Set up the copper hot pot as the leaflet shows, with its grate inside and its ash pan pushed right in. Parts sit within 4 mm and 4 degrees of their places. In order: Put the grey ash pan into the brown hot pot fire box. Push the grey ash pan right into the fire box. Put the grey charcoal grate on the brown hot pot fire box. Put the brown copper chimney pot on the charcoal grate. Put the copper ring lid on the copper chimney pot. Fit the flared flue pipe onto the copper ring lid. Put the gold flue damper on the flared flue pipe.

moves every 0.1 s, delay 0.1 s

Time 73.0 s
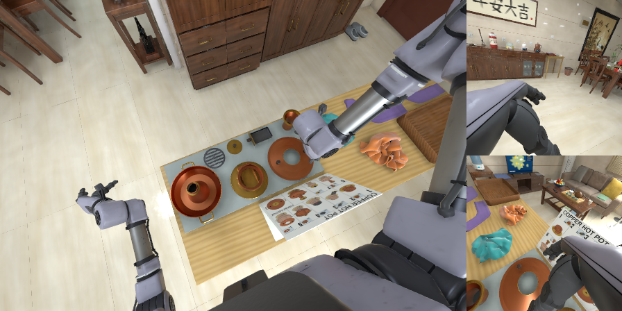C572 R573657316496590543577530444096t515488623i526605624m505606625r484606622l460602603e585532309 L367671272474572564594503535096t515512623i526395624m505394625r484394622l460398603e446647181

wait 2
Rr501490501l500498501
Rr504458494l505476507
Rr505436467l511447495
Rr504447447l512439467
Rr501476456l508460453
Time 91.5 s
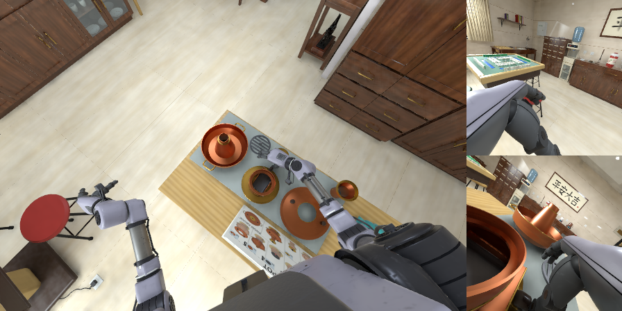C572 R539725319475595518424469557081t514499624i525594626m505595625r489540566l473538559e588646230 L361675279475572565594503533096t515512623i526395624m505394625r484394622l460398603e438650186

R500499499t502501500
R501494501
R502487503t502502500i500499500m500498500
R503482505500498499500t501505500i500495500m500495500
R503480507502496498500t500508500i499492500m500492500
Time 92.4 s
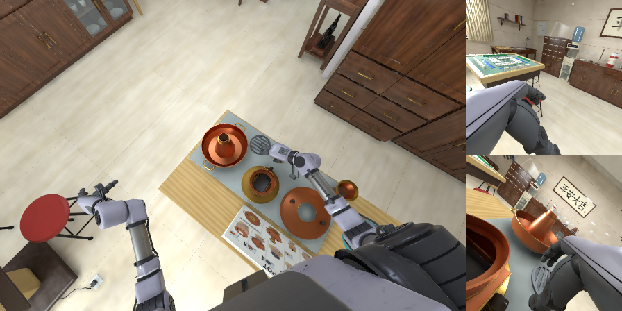C572 R540715323480596521415473544055t515512624i524582626m505582625r489540566l473538559e592644234 L361675279475572565594503533096t515512623i526395624m505394625r484394622l460398603e438650186

R497496517505484491500t500510500i500495500m500495500
R495498518505484491500t500502500i500495500m500495500
R494501518506485492500t500502500i500496500m500497500
R494503518506485492500t500501499i500497499
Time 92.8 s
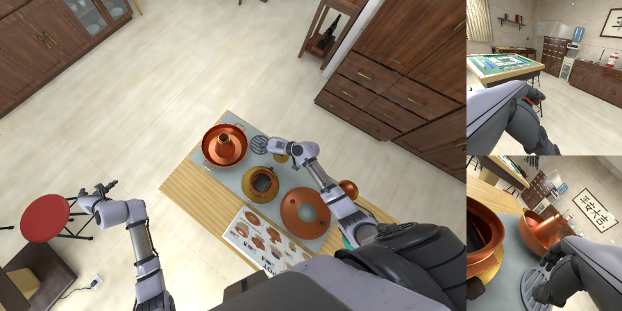C572 R539713330486596524405480524037t515522624i523574626m505574625r489540566l473538559e588645241 L361675279475572565594503533096t515512623i526395624m505394625r484394622l460398603e438650186

R493506518506485492500t501512498i499493499m500494498r500500498l500500498
R492507518506485492500t500501500i500499500m500499500r500499500l500500501
R492508517505486492500t500504500i500497500m500497499r500500499l500500499
R491508517505487492500t500496501i500503500m500502501r500500501l500500501
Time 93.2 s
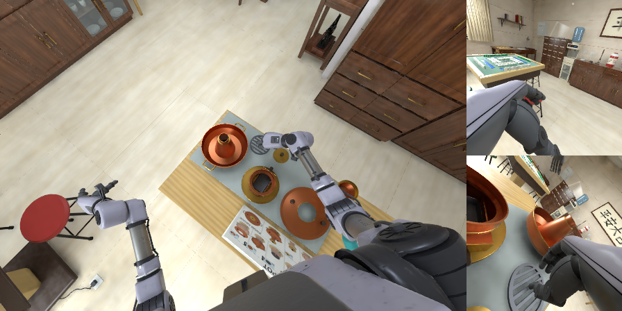C572 R536716339492595531400492498027t515527624i522568625m505569625r489540565l473538559e578647253 L361675279475572565594503533096t515512623i526395624m505394625r484394622l460398603e438650186

R492507515503491494500i500502500
R493506512502495497500
R497504507
hold
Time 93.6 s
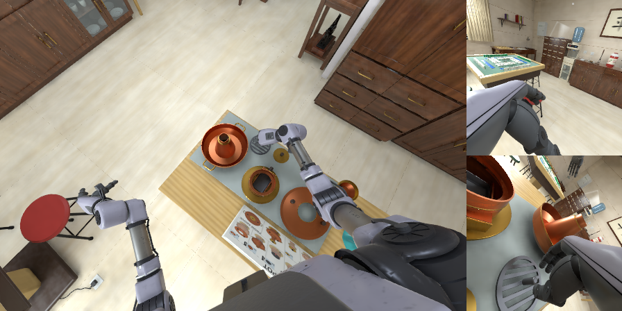C572 R534719345495594534401499486031t515524624i523570625m505570625r489540566l473538559e571646260 L361675279475572565594503533096t515512623i526395624m505394625r484394622l460398603e438650186

hold
hold
R500504500
R500510500
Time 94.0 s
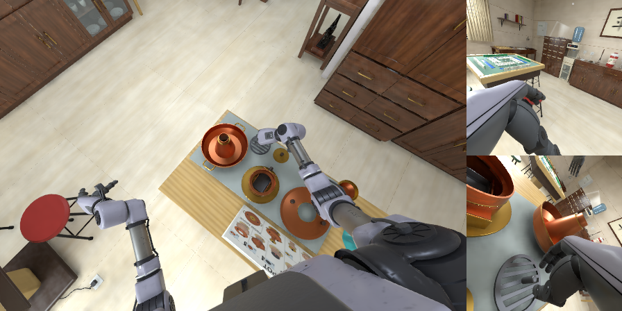C572 R534719345495594534401500486031t515524624i523570625m505570625r489540566l473538559e571646260 L361675279475572565594503533096t515512623i526395624m505394625r484394622l460398603e438650186

R500516500
R500518501t500501500i500499500m500498500
R500516501t500505500i500496500m500495500
R500512500t500508500i499492500m500492500
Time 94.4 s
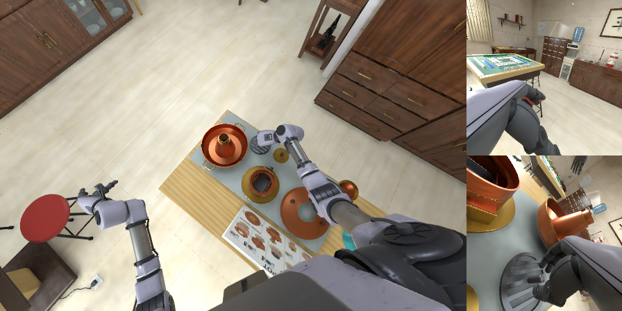C572 R534726345495594534401499486030t515524624i523570625m505569625r489540566l473538559e568646263 L361675279475572565594503533096t515512623i526395624m505394625r484394622l460398603e438650186

R500506500t500511500i499490500m500490500
Rt500506500m500495500
Rm500495500
Ri500500499m500499500
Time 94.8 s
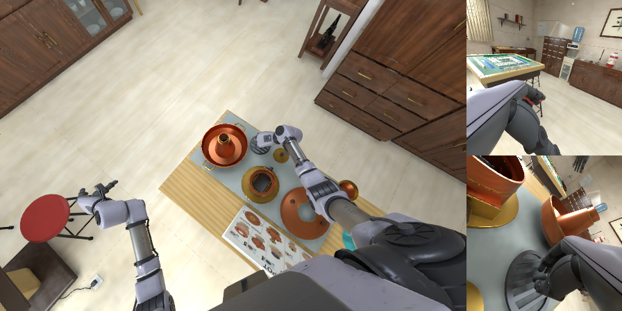C572 R534728345495594534401499487012t515533625i522560625m505560625r489540566l473538559e568646264 L362675279475572565594503533096t515512623i526395624m505394625r484394622l460398603e438650186

Rt500507497i500498499m500496498r500500499l500500499
Rt501511496i500496498m500496497r500500497l500500497
Rt501516494i499493498m500494496
Rt502516494i499493498m500493497r500500497
R500500500r500500497l500500498
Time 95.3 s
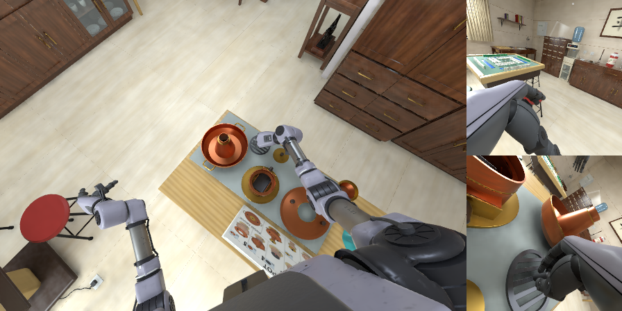C572 R534728345495594534401499487007t515536623i521558624m505557624r489540563l473538557e568645264 L361675279475572565594503533096t515512623i526395624m505394625r484394622l460398603e438650186

R500499500i499493498l500500498
R500494500t502516495m500493497r500500497l500500498
R500486499i499492497r500501497l500501498
R503473494i499491497m500492497l500501498
